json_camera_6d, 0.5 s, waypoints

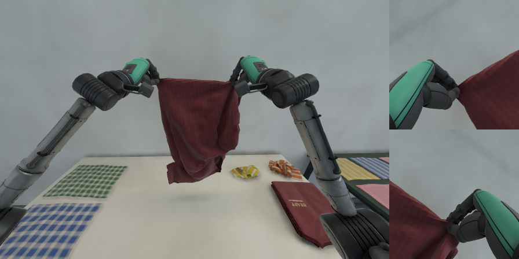R 139 -176 459, -21 3 98, -11 -99 1, 0, tips 15 36 124, 22 48 125, 5 50 126, -13 47 122, -28 49 110. L -137 -173 466, 23 4 97, -12 99 -1, 0, tips 17 -49 121, 16 -61 126, 4 -47 121, -12 -49 122, -28 -52 109. Base. Head 0 26. Camera 1546, 0 -90 -44
{"right": {"position": [0.139, -0.176, 0.459], "rotation": [-0.972, 0.108, -0.208, -0.112, -0.994, 0.007], "gripper": 0.000, "thumb": [0.015, 0.036, 0.124], "index": [0.022, 0.048, 0.125], "middle": [0.005, 0.050, 0.126], "ring": [-0.013, 0.047, 0.122], "little": [-0.028, 0.049, 0.110]}, "left": {"position": [-0.137, -0.173, 0.466], "rotation": [0.966, 0.111, -0.235, -0.117, 0.993, -0.013], "gripper": 0.000, "thumb": [0.017, -0.049, 0.121], "index": [0.016, -0.061, 0.126], "middle": [0.004, -0.047, 0.121], "ring": [-0.012, -0.049, 0.122], "little": [-0.028, -0.052, 0.109]}, "base": [0.000, 0.000, 0.000], "head": [-0.001, 0.450]}

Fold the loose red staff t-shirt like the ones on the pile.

{"right": {"position": [0.139, -0.176, 0.457], "rotation": [-0.972, 0.108, -0.208, -0.112, -0.994, 0.005], "gripper": 0.000, "thumb": [0.019, 0.071, 0.107], "index": [0.018, 0.028, 0.114], "middle": [0.004, 0.041, 0.120], "ring": [-0.013, 0.047, 0.122], "little": [-0.028, 0.049, 0.109]}, "left": {"position": [-0.138, -0.173, 0.464], "rotation": [0.966, 0.111, -0.235, -0.117, 0.993, -0.011], "gripper": 0.000, "thumb": [0.019, -0.070, 0.108], "index": [0.019, -0.037, 0.117], "middle": [0.005, -0.046, 0.120], "ring": [-0.012, -0.049, 0.122], "little": [-0.028, -0.052, 0.109]}, "base": [0.029, 0.003, -0.001], "head": [-0.001, 0.450]}
